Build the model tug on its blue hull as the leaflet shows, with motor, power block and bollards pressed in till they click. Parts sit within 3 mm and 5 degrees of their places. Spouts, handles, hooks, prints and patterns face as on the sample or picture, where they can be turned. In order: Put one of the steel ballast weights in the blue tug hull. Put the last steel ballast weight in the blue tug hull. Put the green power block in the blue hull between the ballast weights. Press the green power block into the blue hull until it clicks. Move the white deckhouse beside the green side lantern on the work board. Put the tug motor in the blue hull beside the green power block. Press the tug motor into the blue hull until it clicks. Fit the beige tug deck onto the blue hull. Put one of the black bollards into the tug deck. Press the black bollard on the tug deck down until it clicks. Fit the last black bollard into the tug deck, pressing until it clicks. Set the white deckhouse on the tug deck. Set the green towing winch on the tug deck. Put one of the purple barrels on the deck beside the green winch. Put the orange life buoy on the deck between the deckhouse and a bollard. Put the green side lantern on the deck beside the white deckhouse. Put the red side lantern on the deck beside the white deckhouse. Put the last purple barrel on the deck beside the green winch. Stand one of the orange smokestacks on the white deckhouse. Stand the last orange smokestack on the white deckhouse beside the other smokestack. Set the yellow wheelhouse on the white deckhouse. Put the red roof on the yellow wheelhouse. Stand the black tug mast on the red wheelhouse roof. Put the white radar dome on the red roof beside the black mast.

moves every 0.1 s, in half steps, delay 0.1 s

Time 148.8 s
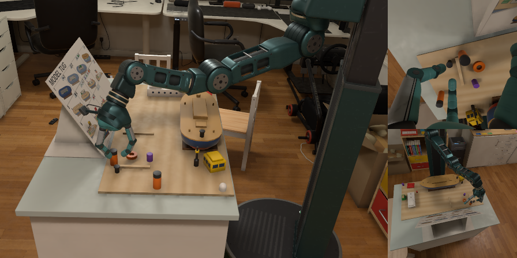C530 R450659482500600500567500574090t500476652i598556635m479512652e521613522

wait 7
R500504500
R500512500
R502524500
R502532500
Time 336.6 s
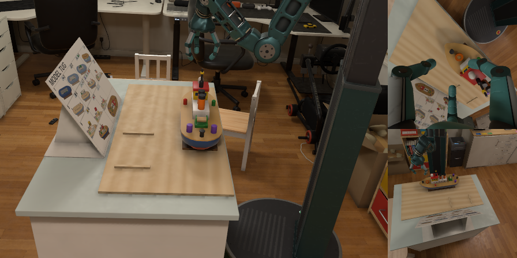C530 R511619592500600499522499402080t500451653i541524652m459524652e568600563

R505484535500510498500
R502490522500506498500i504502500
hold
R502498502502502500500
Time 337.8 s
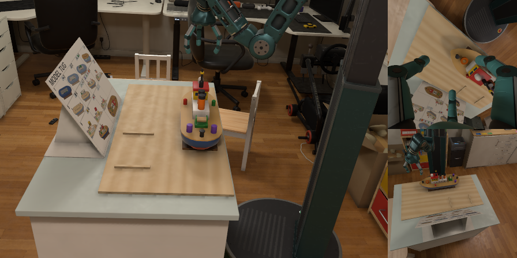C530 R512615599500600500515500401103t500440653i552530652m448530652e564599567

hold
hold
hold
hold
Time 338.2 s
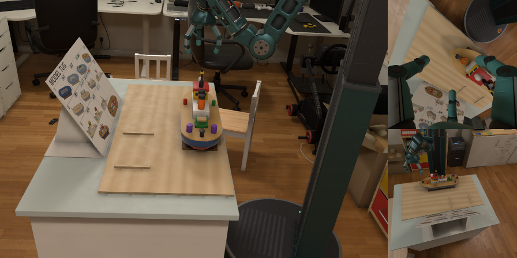C530 R512615599500600500515500401103t500440653i552530652m448530652e564599567

done
